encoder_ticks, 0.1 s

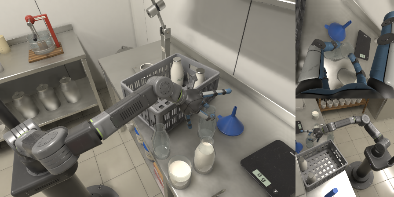R joints -114 -66 -89 76 86 -53 -54, 719 -275 159, 73 -22 -64, -29 -96 0, 36, tips 0 -26 145, 107 0 135, -1 26 145, -107 0 135. Camera 321 -669 716, 26 70 -66, 90 -43 -10
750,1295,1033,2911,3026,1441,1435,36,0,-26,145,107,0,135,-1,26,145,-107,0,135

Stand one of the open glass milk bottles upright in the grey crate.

748,1299,1038,2905,3031,1436,1429,22,0,-2,132,100,0,140,1,-9,125,-100,0,140
